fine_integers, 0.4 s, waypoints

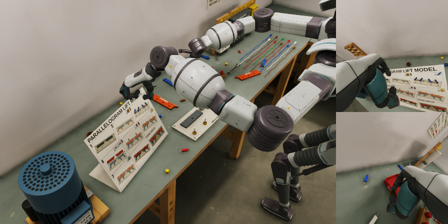R 851 26 76, 1 0 -100, 47 -88 1, 7, tips 24 38 133, 27 75 135, 9 56 79. L 662 739 345, 0 0 -100, -78 -63 0, 25, tips 24 -27 133, 25 -89 135, 9 -55 93. Base. Camera -5 1363 1085, 47 -58 -67, -78 -63 0
85085,2593,7551,30415,7629,211,677,2392,3808,13286,2662,7473,13500,854,5578,7897,66210,73875,34489,28356,-13520,11,2458,2445,-2697,13346,2505,-8922,13525,883,-5469,9257,0,0,0

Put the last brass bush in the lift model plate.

74327,10839,7458,28486,13309,38,0,2486,4333,13100,2699,6902,13232,856,5539,7914,66207,73877,34483,28358,-13521,16,2483,2480,-2665,13317,2504,-8937,13531,884,-5470,9269,-2,9,-1
